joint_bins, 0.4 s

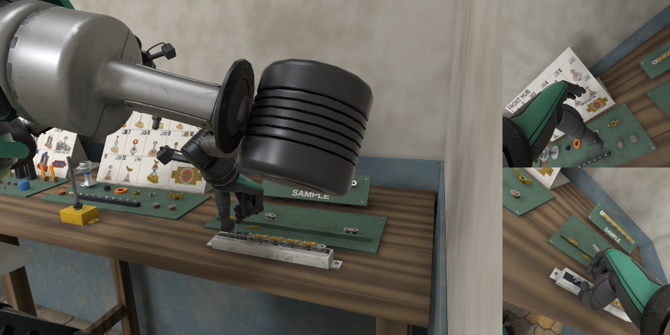R joints 31 76 -53 131 29 -60 65, 411 -247 41, 0 0 -100, 100 -1 0, 7, tips 17 31 107, 18 63 108, 7 43 74, -10 40 65, -21 39 59. L joints 58 3 -34 88 12 -100 34, 589 24 223, 0 0 -100, -100 0 0, 96, tips 15 12 123, 21 -106 124, 4 -106 125, -13 -107 122, -28 -104 102. Torso joints 284. Base. Camera -210 -598 370, 86 43 -28, 43 -90 -6

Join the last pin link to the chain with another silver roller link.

146 95 133 89 134 108 122 19 128 128 128 128 128 128 128 128 128 128 128 128 128 128 128 128 128 128 128 128 128 128 255 128 128 128 128 128 128 128 128 128 128 128 128 128 128 128 128 128 128 128
